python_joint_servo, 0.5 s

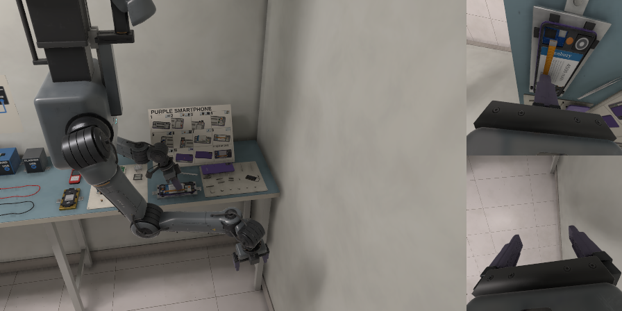R joints 18 -5 17 84 38 -99 34, 515 -317 56, 11 24 -97, 99 5 13, 94. L joints -26 23 -30 125 24 -74 12, 301 177 36, 34 -1 -94, 2 100 0, 0. Torso joints 561. Base. Camera 239 -1137 1106, 19 80 -56, 98 -21 3
right.servo_j([0.309, -0.079, 0.291, 1.468, 0.662, -1.732, 0.589])
right.gripper.move(0.094)
left.servo_j([-0.456, 0.399, -0.518, 2.186, 0.418, -1.285, 0.208])
left.gripper.move(0.000)
torso.move(0.561)
base.move(0.000, 0.000, 0.000)

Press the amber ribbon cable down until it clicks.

right.servo_j([0.309, -0.078, 0.291, 1.468, 0.662, -1.733, 0.589])
left.servo_j([-0.467, 0.394, -0.521, 2.161, 0.415, -1.253, 0.212])
